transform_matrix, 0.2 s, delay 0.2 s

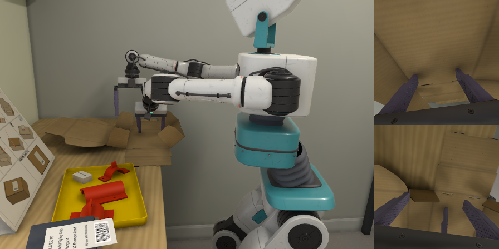R 605 -293 880, -2 12 -99, -97 -26 -1, 128. L 504 -254 819, 15 -57 -81, 97 25 0, 90. Base. Camera 181 967 1201, 12 -96 -27, -99 -14 3
right matrix: 0.257 -0.966 -0.018 0.605 -0.959 -0.258 0.118 -0.293 -0.119 -0.013 -0.993 0.880; gripper: 0.128
left matrix: -0.203 0.968 0.149 0.504 0.782 0.251 -0.571 -0.254 -0.590 0.000 -0.808 0.819; gripper: 0.090
base: 0.000 0.000 0.000

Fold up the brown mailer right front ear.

right matrix: 0.257 -0.941 -0.219 0.551 -0.959 -0.277 0.063 -0.311 -0.120 0.194 -0.974 0.911
left matrix: -0.210 0.966 0.151 0.505 0.791 0.258 -0.555 -0.253 -0.575 0.004 -0.818 0.803
